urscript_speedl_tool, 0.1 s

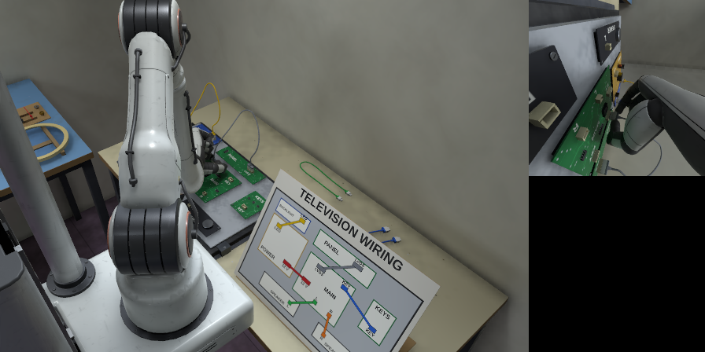R -141 911 1082, 59 56 58, -65 -9 76, 8, tips 24 45 155, 25 85 157, 9 64 88, -14 62 79, -31 60 72. Base. Camera 967, 0 67 74, 100 0 0

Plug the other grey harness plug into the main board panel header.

speedl(in_tool([0.000, 0.000, 0.000, 0.00, 0.00, 0.00]), a=5)
rq_move(255)
set_thumb([0.000, 0.000, 0.000])
set_index([0.000, 0.000, 0.000])
set_middle([0.010, 0.000, 0.005])
set_ring([0.000, 0.000, 0.000])
set_little([0.000, 0.000, 0.000])
set_base([0.000, 0.000, 0.00])
